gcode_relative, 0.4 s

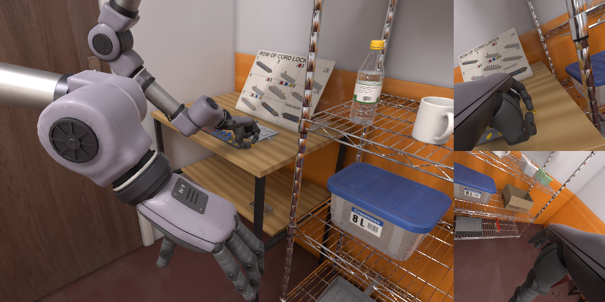R 167 -270 969, 0 0 -100, 100 0 0, 96, tips 15 -12 123, 26 105 124, 5 106 125, -16 106 122, -40 102 103. L 220 350 842, 36 8 -93, -56 -78 -28, 0, tips 15 -36 109, 21 -53 110, 5 -44 68, -12 -41 60, -27 -39 55. Base. Camera 219 -541 1273, -8 89 -45, 100 9 -1

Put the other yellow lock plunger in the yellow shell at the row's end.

T2 G91 G1 X-6.6 Y14.5 Z5.0 A11.9 B4.1 C-9.9 S0.0
